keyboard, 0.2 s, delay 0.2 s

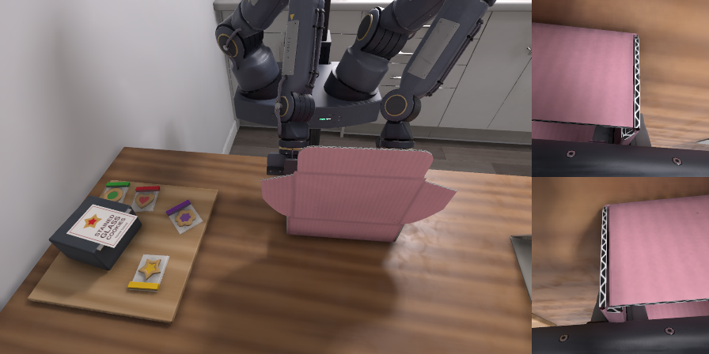R 33 539 419, -6 81 -59, 99 0 -11, 9. L 257 535 400, -6 80 -60, 99 0 -10, 11. Base. Camera 563, -3 72 69, 100 4 0

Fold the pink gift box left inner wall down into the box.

R> x1 L> f3 x3
